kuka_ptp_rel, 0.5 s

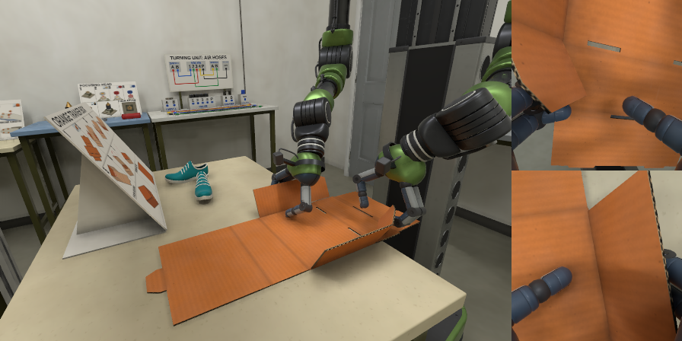R joints -29 -3 78 11 -38 117, 482 -50 791, 39 -28 -88, -28 -94 17, 44, tips 0 -31 129, 12 30 131, -12 30 130. L joints 3 -17 93 53 -76 64, 377 123 808, 25 -18 -95, -9 -98 16, 45, tips 0 32 130, 12 -32 131, -12 -30 130. Torso joints 758. Base. Camera 843 359 1086, -55 -77 -34, -80 59 -5

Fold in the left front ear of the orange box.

R: GRIP(53.5)
R: SET_thumb({thumb_x 0.0, thumb_y -1.3, thumb_z -0.7})
L: PTP_REL {A1 -5.25, A2 4.38, A3 -1.97, A4 0.66, A5 10.79, A6 17.56}
L: GRIP(44.3)
